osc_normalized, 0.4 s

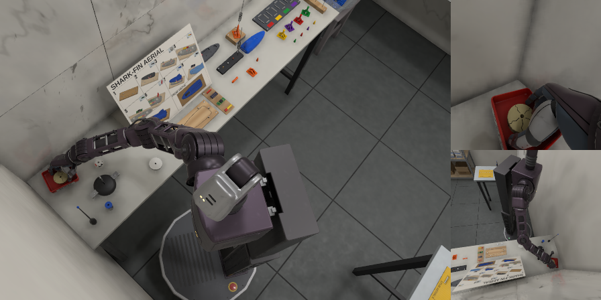R 547 -359 17, 23 36 -91, 84 -54 0, 40, tips 12 3 104, 13 75 106, 5 37 63, -9 34 55, -18 33 50. Base. Camera 206 175 1389, -20 -34 -92, -96 25 12

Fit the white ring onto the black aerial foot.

[0.004, 0.002, 0.052, 0.003, 0.000, -0.029, 0.01, 0.000, 0.000, 0.000, 0.000, 0.000, 0.000, 0.000, 0.000, 0.000, 0.000, 0.000, 0.000, 0.000, 0.000, 0.000, 0.000, 0.000, 0.000]
